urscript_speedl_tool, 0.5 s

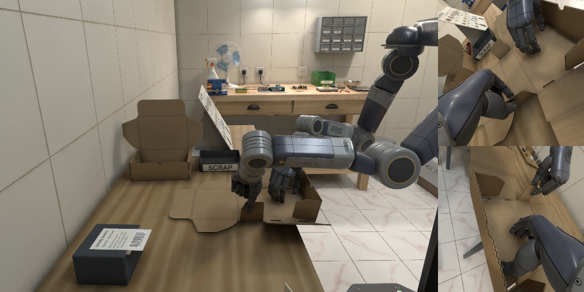R 220 472 894, -2 100 0, -71 -1 -70, 66, tips 14 10 124, 20 90 125, 4 94 124, -12 92 122, -27 93 108. L 79 434 753, -9 100 1, -1 1 -100, 0, tips 16 -40 124, 17 -53 125, 6 -44 70, -9 -40 62, -21 -40 56. Base. Camera 1289, 0 32 95, 100 1 0

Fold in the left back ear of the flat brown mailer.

speedl(in_tool([0.000, -0.001, 0.000, 0.00, 0.01, 0.00]), a=5) # right
rq_move(62) # right
set_thumb([0.000, 0.000, 0.000]) # right
set_index([0.000, 0.000, 0.000]) # right
set_middle([0.000, 0.000, 0.000]) # right
set_ring([0.000, 0.000, 0.000]) # right
set_little([0.000, 0.000, 0.000]) # right
speedl(in_tool([0.038, -0.004, -0.029, -0.01, -0.17, 0.00]), a=5) # left
rq_move(254) # left
set_thumb([0.000, 0.000, 0.000]) # left
set_index([0.000, 0.000, 0.000]) # left
set_middle([0.000, 0.000, -0.009]) # left
set_ring([-0.001, -0.001, -0.008]) # left
set_little([-0.002, -0.002, -0.006]) # left
set_base([0.000, 0.000, 0.000])
